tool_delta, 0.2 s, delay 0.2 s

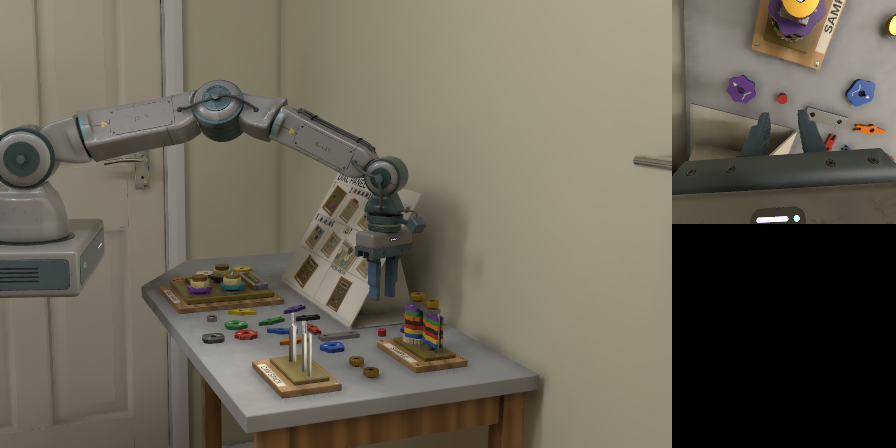R 94 426 1650, -1 100 0, -72 -1 -69, 32. Base. Camera 513, 0 18 98, 100 -1 0

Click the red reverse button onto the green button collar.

R500498545501501501500 B500500500
